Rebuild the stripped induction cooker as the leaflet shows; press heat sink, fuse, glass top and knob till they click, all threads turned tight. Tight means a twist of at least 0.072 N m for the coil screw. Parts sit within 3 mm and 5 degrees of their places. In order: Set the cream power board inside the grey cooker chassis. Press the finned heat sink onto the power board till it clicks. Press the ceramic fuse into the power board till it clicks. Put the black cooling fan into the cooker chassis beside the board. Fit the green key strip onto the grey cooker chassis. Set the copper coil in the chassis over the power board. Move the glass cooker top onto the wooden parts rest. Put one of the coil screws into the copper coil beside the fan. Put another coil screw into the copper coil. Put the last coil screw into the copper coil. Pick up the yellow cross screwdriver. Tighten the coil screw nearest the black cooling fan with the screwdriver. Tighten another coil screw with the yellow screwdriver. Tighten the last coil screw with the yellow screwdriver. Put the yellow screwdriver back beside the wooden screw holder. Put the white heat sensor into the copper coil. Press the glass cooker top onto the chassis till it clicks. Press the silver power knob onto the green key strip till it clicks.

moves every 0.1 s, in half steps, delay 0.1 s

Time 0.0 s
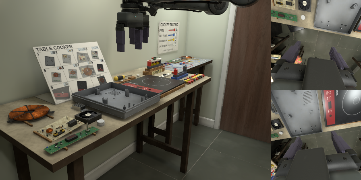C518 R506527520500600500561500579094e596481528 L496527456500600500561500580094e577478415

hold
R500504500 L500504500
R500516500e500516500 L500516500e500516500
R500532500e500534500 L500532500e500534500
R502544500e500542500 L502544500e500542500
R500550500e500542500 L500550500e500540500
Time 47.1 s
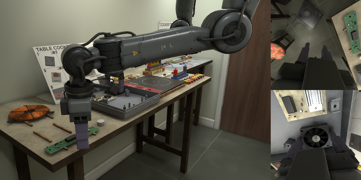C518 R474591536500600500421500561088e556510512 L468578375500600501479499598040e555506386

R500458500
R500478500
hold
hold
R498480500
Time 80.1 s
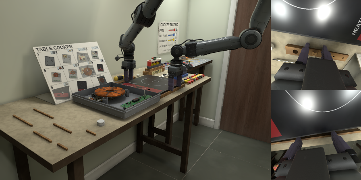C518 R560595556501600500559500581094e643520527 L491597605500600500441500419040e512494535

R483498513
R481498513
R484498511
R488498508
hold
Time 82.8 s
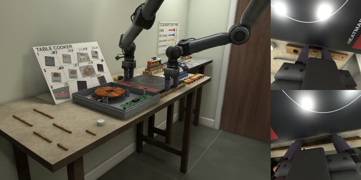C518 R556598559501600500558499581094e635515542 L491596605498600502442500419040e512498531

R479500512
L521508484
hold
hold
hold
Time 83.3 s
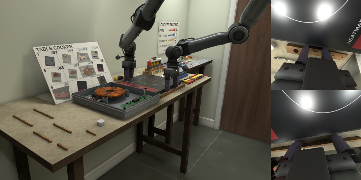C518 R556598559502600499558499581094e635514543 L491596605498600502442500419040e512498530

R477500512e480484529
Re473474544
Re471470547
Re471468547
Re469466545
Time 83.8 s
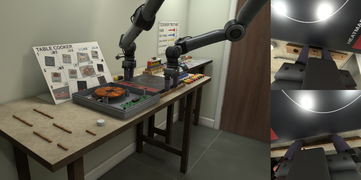C518 R556598559502600499558499581094e632511549 L491596605497600502442500419040e511498530

Re468464543
Re468462541
Re467462537
Re467460533
Re466460528
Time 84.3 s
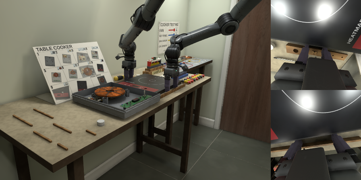C518 R556598559502600499558500581093e625501561 L491596605498600502442501419040e511499530

Re467460526
Re467460522
Re466460518
Re465458516
R479492512e473466513 L523504484
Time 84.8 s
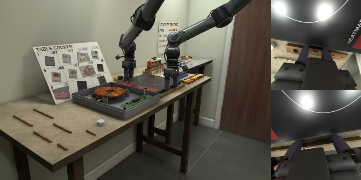C518 R556598559502600499558500581093e618492568 L491596605498600502442501419040e511499530

R479482512e486478512 L523494486
R479464514e497480516 L523478486
R479446516e503476525 L523460488e506518479
R476434518 L520452490e510518479
R477432516 L521450488
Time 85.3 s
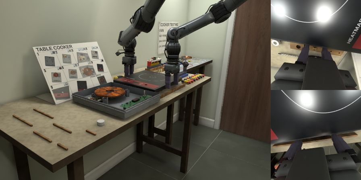C518 R556589558502600499558500581093e619487573 L492587605498600502442501419040e511502525

R477430516e498464530 L521450488
R477430516 L521450488
R476446518 L520464490
R477470516 L520488490
hold
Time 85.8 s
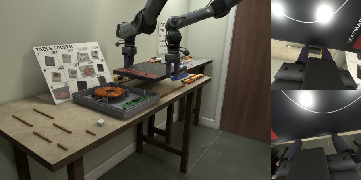C518 R556577558503600499558500581093e620482578 L491574605498600502442501419040e513503524

L521510488
hold
hold
R510486512503492507500 L540504463495490495500
R542480506503480507500 L559498434495480495500
R557480500505476507500e546472545 L572502422495476493500
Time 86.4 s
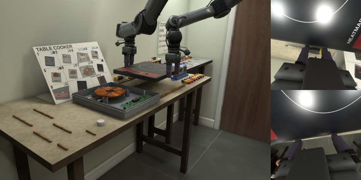C518 R561576558503600498553500584093e626482582 L493573600497600502447500416040e518509519

R551480501505476507500e539464544 L569502423497476493500e610550454
R544478504503476507500e542474534 L565498425497476495500e619544451
R540478501501478506500e544484527 L565498427495478493500e610530457
R515484505501486506500e526488515 L550502452495486493500e574514475
R486488510 L530504481e536504494
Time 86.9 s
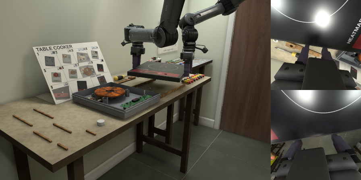C518 R581573555503600499533500594093e637477590 L506571581498600501467500406040e540518507

hold
hold
hold
hold
hold
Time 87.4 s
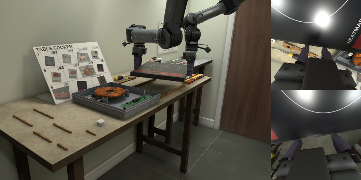C518 R581573555503600499532500595093e638477590 L506571581497600501468500405040e540518507

hold
hold
B500501503
B501503509
B500504516
B498504523
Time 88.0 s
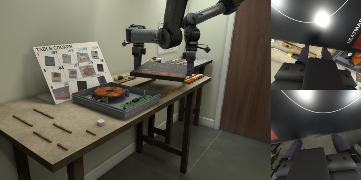C518 R579573555504600499530500595093e634477591 L504571579497600501470500405040e539518505

B496505531
B495507538
B495509544
B495510550
B494512555
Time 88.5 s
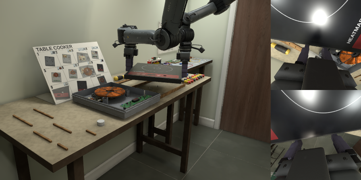C518 R568573547504600499517500599093e615477590 L489571560497600500483500401040e535518491

B493515560
B493517565
B493519570
B494522573
B494524576
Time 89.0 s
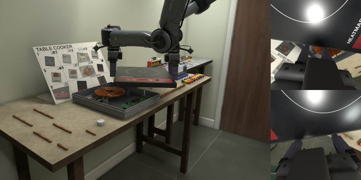C518 R548573528504600500492500600093e582477581 L468571522497600500508500400040e529518465

B495526578
B497528580
B499530581
R471490491 B501531582
B503531581
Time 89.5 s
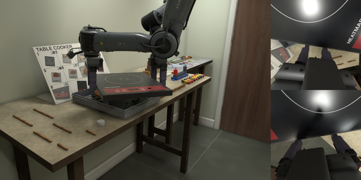C518 R525573499503600501461500592093e540477559 L452571468498600499538500408040e527518432

B504531580
B506531578
B508530576
B510529574
B511526570
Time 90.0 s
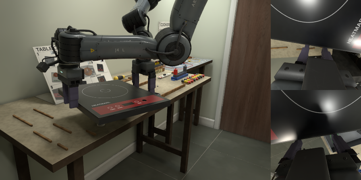C518 R509573467503600502438500578093e510477534 L447571418498600498562500422040e528518407

B511524566
B511523562
B510521556
B509519550
L510506524 B508516544
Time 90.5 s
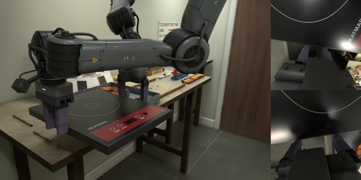C518 R499573438502600503420500560093e484477503 L451571374498600498580500440040e532518384

B507514538
B506512532
B504509525
B503506518
B502503510
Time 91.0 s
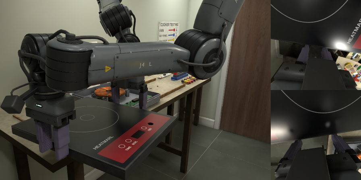C518 R497573420502600503413500549093e473477483 L458571351499600497587500451040e537518372

hold
hold
hold
hold
hold
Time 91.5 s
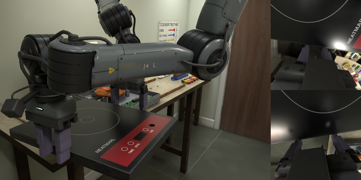C518 R497573419502600503412500547093e472477480 L459571349499600498588500453040e538518371

hold
R486492475 L506506521
R486504475e499508496 L506518521e498512520
R486520475e499526496 L506534521e498530522
R488532475e499538496 L508548522e498540520
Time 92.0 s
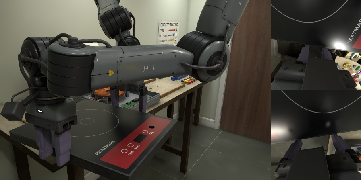C518 R497575419502600503412500547093e472478480 L459573349499600498588500453040e538519371

R486536475e499538496 L506550521e499542516
R487532473e499536496 L504546521e499540518
R487518473e497528495 L506534521e497534526
R486502475 Le497516526
hold
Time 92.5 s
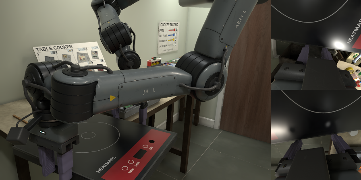C518 R497586419502600503412500547093e472489480 L460583349499600497588500453040e538530371

L504504521
hold
L506506521
hold
hold
R452490497493494505500 L491504535505494497500
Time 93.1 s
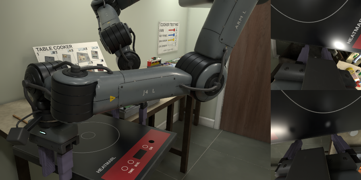C518 R497585419502600503412500547093e472489480 L459583349499600498588500453040e538530371

R419490521493486505500 L476504551507484497500
R402490533493484505500 L466504561507482497500
R405490529493484503500 L467502559504482499500
R410490524491484502500 L471502556504482499500
R410490524491484502500e486464542 L469502557506482499500
